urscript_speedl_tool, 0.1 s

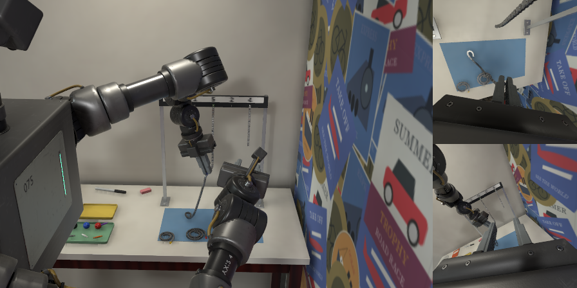R 85 494 976, 18 13 98, 96 20 -20, 36. L -22 671 1297, 34 94 2, 90 -32 -31, 5. Camera 882, 1 41 91, 100 -1 0

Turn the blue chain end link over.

speedl(in_tool([0.004, -0.006, 0.003, 0.05, 0.12, -0.68]), a=5) # right
rq_move(171) # right
speedl(in_tool([-0.050, 0.151, -0.178, -0.37, 0.08, -0.25]), a=5) # left
rq_move(255) # left
